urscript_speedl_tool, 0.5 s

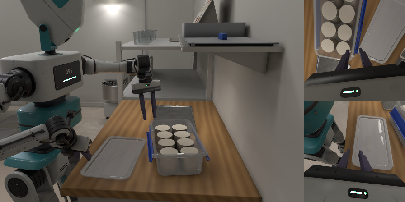R -273 489 877, 6 74 67, 98 7 -17, 36. L -14 413 1118, 10 99 -11, -93 6 -36, 39. Base. Camera 559, 0 29 96, 100 1 0

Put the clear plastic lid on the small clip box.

speedl(in_tool([0.000, 0.000, 0.000, 0.00, 0.00, 0.00]), a=5) # right
rq_move(183) # right
speedl(in_tool([-0.018, 0.061, 0.077, -0.05, -0.04, 0.66]), a=5) # left
rq_move(183) # left
set_base([0.000, 0.000, 0.000])
